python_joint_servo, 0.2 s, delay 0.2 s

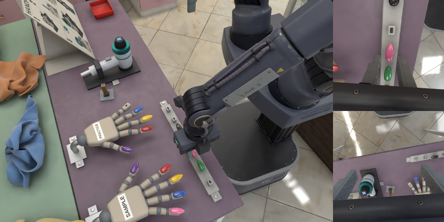R joints -29 13 9 87 -18 93 40, 368 -81 327, 0 0 -100, 0 100 0, 110. L joints -8 31 -13 105 -19 44 105, 452 239 47, 0 0 -100, -100 -8 0, 28. Torso joints 484. Base. Camera 604 519 716, -15 -55 -82, -94 32 -4
right.servo_j([-0.507, 0.227, 0.162, 1.523, -0.308, 1.617, 0.690])
right.gripper.move(0.110)
left.servo_j([-0.131, 0.548, -0.221, 1.834, -0.340, 0.775, 1.834])
left.gripper.move(0.028)
torso.move(0.484)
base.move(0.000, 0.000, 0.000)

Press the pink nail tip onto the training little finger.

right.servo_j([-0.508, 0.226, 0.162, 1.524, -0.309, 1.617, 0.690])
left.servo_j([-0.121, 0.569, -0.232, 1.846, -0.338, 0.738, 1.848])
